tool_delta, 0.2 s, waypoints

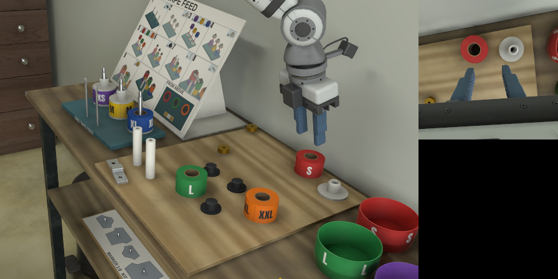R 220 380 812, 24 96 13, 48 0 -88, 42. Camera 1319, 3 45 89, 100 -7 0

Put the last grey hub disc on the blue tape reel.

R509532535499502501500
